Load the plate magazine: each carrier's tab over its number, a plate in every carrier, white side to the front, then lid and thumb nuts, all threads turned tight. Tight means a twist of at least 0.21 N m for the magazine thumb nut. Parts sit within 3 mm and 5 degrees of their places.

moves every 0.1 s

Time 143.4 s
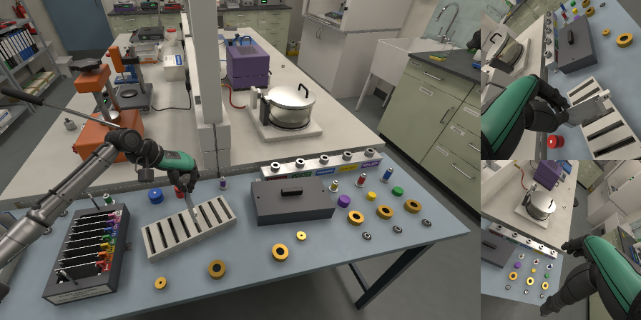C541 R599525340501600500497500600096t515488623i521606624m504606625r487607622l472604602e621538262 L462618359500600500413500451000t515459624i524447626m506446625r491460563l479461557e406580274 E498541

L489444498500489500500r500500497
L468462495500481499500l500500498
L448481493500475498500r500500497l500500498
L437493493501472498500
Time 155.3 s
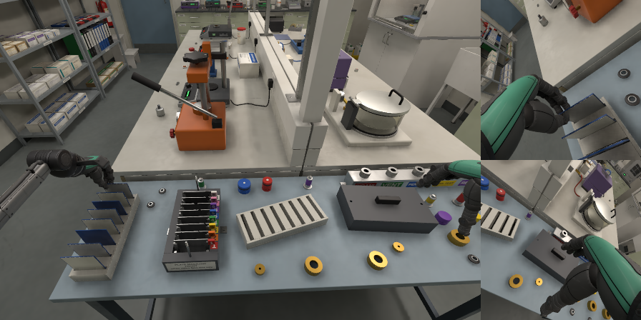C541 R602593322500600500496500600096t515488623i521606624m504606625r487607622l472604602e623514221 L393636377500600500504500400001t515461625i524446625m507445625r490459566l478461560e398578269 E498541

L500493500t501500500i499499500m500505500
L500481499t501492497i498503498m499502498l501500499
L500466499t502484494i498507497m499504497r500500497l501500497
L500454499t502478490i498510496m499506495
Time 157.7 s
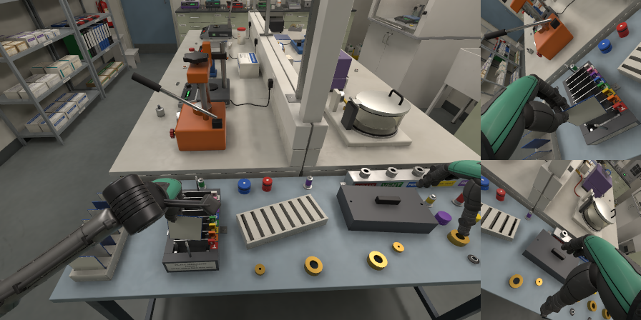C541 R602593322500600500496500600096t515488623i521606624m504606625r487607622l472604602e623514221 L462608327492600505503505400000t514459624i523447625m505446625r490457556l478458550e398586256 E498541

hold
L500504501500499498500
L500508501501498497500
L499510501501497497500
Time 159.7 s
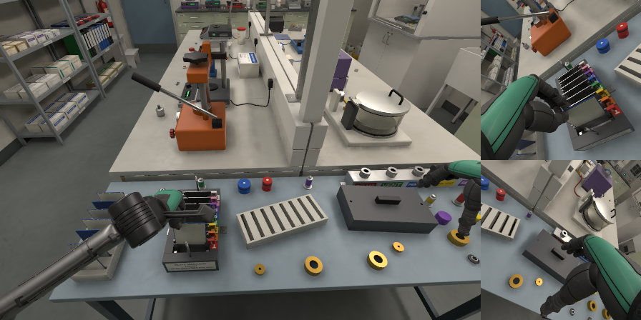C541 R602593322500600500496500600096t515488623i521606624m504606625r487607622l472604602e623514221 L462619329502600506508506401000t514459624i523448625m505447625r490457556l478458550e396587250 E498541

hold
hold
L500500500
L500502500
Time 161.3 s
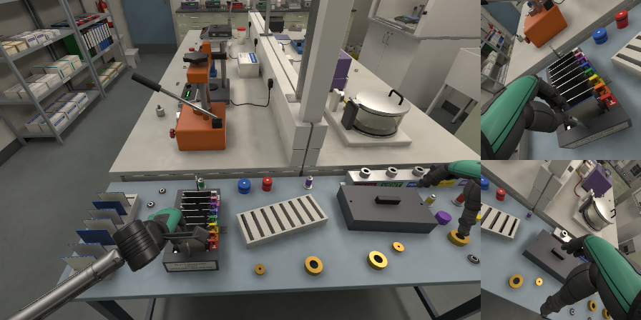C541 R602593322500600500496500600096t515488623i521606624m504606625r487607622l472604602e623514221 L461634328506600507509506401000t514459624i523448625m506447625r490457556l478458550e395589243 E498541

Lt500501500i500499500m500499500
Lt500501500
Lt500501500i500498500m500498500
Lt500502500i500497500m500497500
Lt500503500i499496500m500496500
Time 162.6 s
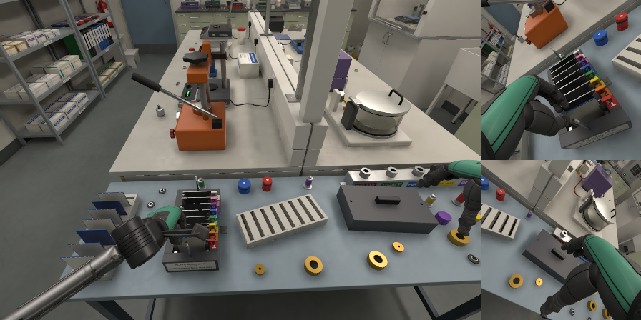C541 R602593322500600500496500600096t515488623i521606624m504606625r487607622l472604602e623514221 L461631328506600507509506401009t515465624i523441625m506441625r490459564l479461558e395588244 E498541

L484466509r500500502e486484509
L468470518499501501500r500501502
L452481526
L444493531498501501500
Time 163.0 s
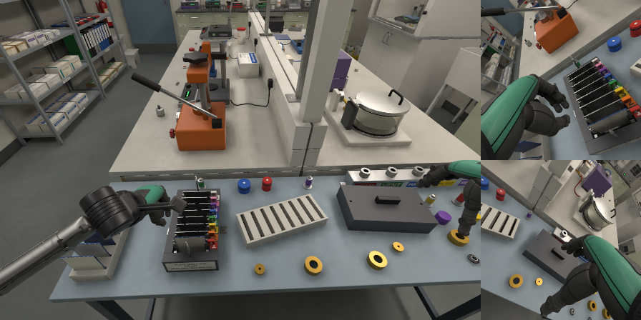C541 R602593322500600500496500600096t515488623i521606624m504606625r487607622l472604602e623514221 L449619335505600506508506401009t515465624i523441625m506441625r490460566l479461559e388580247 E498541

L441499533498501502500
L441499534498501502500
L441499534498501502500
L441498534499501502500
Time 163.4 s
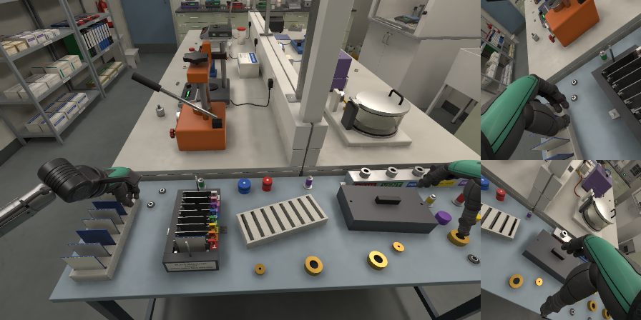C541 R602593322500600500496500600096t515488623i521606624m504606625r487607622l472604602e623514221 L424619349503600503506502400009t515465624i523441625m506441625r490460567l479461559e383572249 E498541

L441499533499501502500
L441500532499501501500
L447506530499501501500
L456514525499501502500
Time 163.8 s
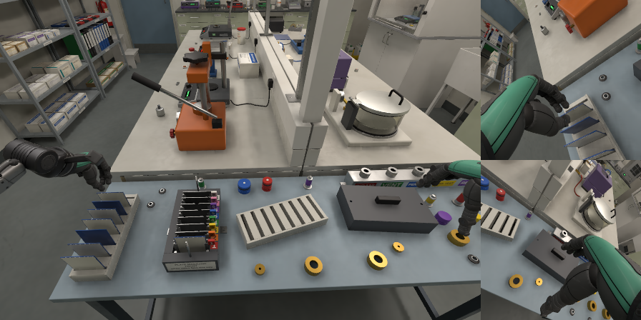C541 R602593322500600500496500600096t515488623i521606624m504606625r487607622l472604602e623514221 L400620363502600500505500400009t515465624i523441625m506441625r490460567l479461559e384570255 E498541

L473523515
L489526506
L499519501
hold
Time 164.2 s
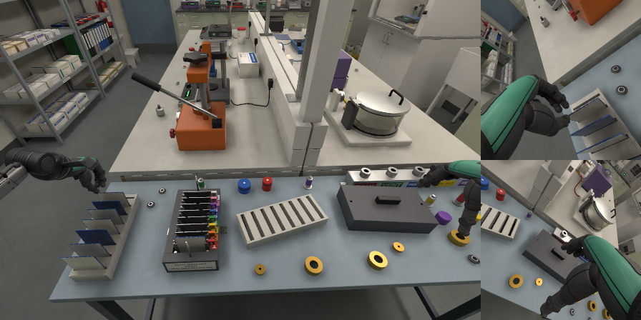C541 R602593322500600500496500600096t515488623i521606624m504606625r487607622l472604602e623514221 L393629367500600500504500400009t515465624i523441625m506441625r490460567l479461559e387572259 E498541

hold
hold
L500507500
L500514500
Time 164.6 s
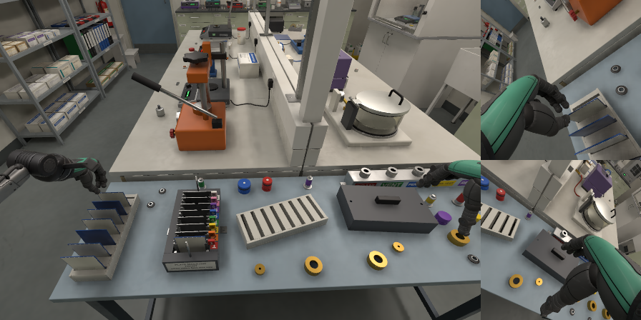C541 R602593322500600500496500600096t515488623i521606624m504606625r487607622l472604602e623514221 L393630367500600500504500400009t515465624i523441625m506441625r490460567l479461559e387573259 E498541

L500517500
L500514500
L500509500
hold
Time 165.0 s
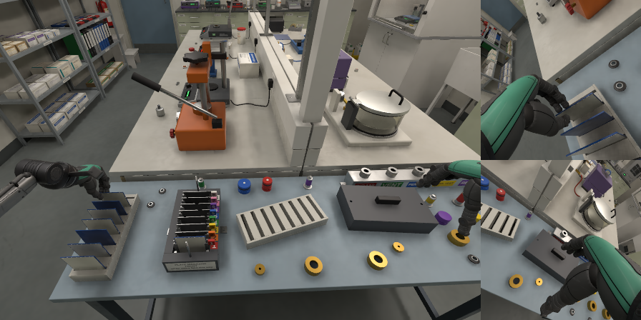C541 R602593322500600500496500600096t515488623i521606624m504606625r487607622l472604602e623514221 L393636367500600500504500400009t515465624i523441625m506441625r490460567l479461559e389575259 E498541

hold
hold
Lt500495500i500505500m500504500
hold
Lt500495500i500505500m500504500
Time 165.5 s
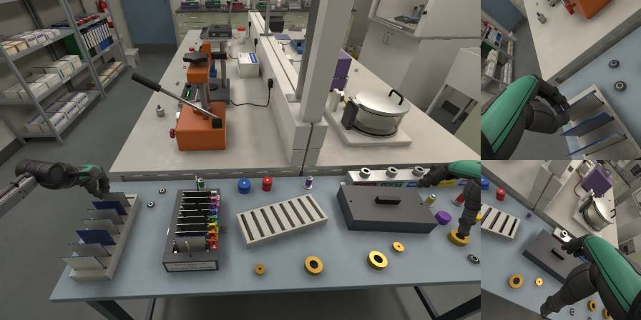C541 R602593322500600500496500600096t515488623i521606624m504606625r487607622l472604602e623514221 L393636367500600500504500400001t515461624i524445626m506444625r490460567l479461559e389575259 E498541

Lt500495500i500505500m500504500
L500493499t501500500i500501500m500504501
L500482499t501496499i499503499m500501500
L500468500t501488495i498506497m499503497r500499498l500499499
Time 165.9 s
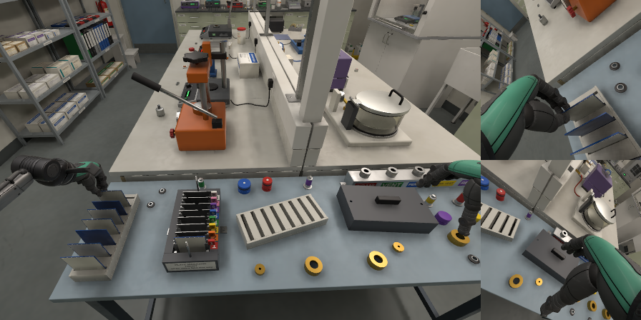C541 R602593322500600500496500600096t515488623i521606624m504606625r487607622l472604602e623514221 L393631367500600500504500400000t515461625i524447626m507446626r490460566l479461559e388574259 E498541

L500456500t502480492i498509496m499506495r500500497l501500497
L500447500t502479491i498509496m499508495
L501440499r500500497l501499497e488478502
L511444495r500500497l501500497
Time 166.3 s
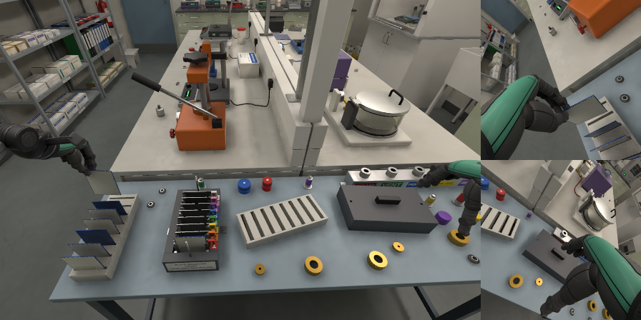C541 R602593322500600500496500600096t515488623i521606624m504606625r487607622l472604602e623514221 L393608367500600500504500400000t515458624i524447625m506446624r490460563l479461556e384567259 E498541

L528460486500500500500i498510496r500500497l500500498
L545478478501500501500r500500497l500500498
L555492473
L560499471501500501500r500500497l500499498
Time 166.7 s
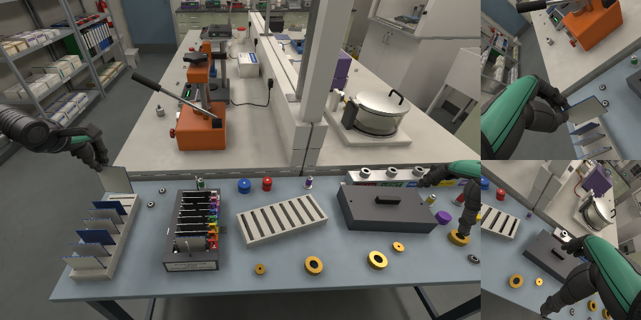C541 R602593322500600500496500600096t515488623i521606624m504606625r487607622l472604602e623514221 L412600357498600502504502400000t515458624i524448625m506446625r491460559l479460553e381564255 E498541

L561501471
L561501471501500501500
L561501471r499499499l500499499
L561500472501499501500
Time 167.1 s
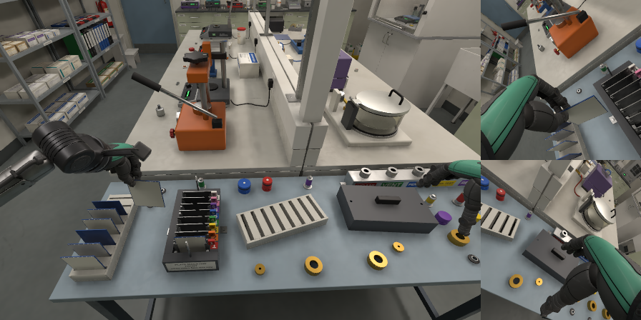C541 R602593322500600500496500600096t515488623i521606624m504606625r487607622l472604602e623514221 L438600345497600504505504400000t515458624i524448625m506446625r490460557l479459552e383569255 E498541

L561500472501499501500
L556505473501500501500r500499499l500499499
L547514477500500501500
L532523484500500501500
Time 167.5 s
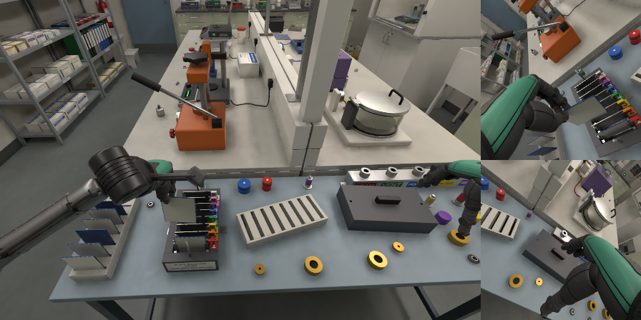C541 R602593322500600500496500600096t515488623i521606624m504606625r487607622l472604602e623514221 L459603334495600505506506400000t515458624i524448625m506446625r490459556l478458551e393578261 E498541

L515528493t502481493r500498499
L504523498e500503495
L500512500
hold
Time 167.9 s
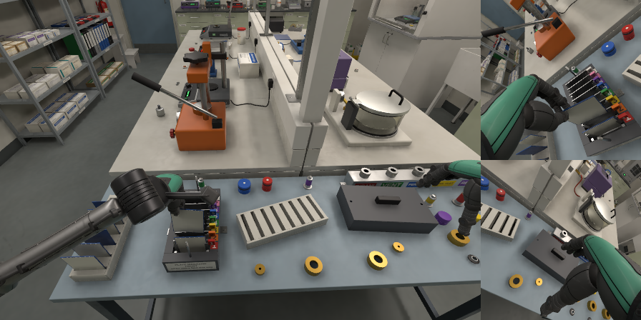C541 R602593322500600500496500600096t515488623i521606624m504606625r487607622l472604602e623514221 L462611333494600505506506400000t515458624i524447625m506446625r490457556l478458551e395581260 E498541

hold
hold
L501503500500497500500
L501506500500494500500
